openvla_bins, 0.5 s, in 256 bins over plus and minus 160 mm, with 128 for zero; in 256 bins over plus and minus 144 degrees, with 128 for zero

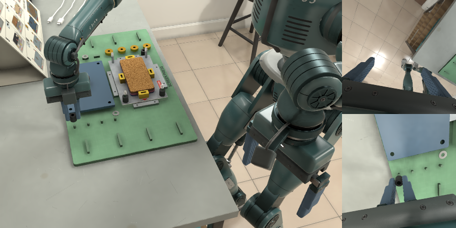R -266 2 1104, -3 72 70, 96 -18 23, 17. L 166 107 648, -3 72 70, -58 -58 57, 110. Base. Camera 842, 3 -72 -70

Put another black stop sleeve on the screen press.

147 61 158 128 128 128 0 128 128 128 128 128 128 255 128 128 128
